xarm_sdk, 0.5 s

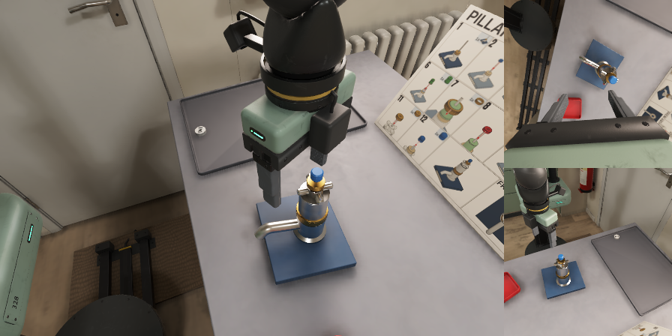R 622 -95 256, 0 0 -100, 90 44 0, 76. Base. Camera 527 -292 530, 13 63 -76, 95 -31 -9
arm.set_servo_cartesian([622.3, -94.6, 256.3, -179.9, 0.1, 116.0])
arm.set_gripper_position(587)
base.move(0.0, 0.0, 0.0)

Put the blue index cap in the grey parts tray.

arm.set_servo_cartesian([667.3, -62.8, 235.8, -180.1, -0.2, 109.4])
base.move(0.0, 0.1, 0.0)
